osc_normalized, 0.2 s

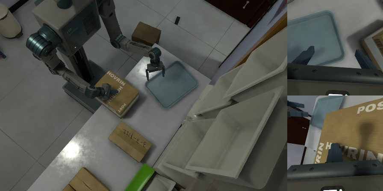R 424 -81 179, 45 66 -59, 29 -74 -61, 0. L 585 184 196, 35 -26 -90, -60 -80 0, 110. Camera 834 -462 1614, -15 31 -94, 80 59 7

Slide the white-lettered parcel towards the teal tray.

[-0.003, 0.027, 0.000, 0.000, 0.000, 0.000, 1.00, 0.001, 0.002, -0.001, 0.000, 0.000, 0.000, -1.00]
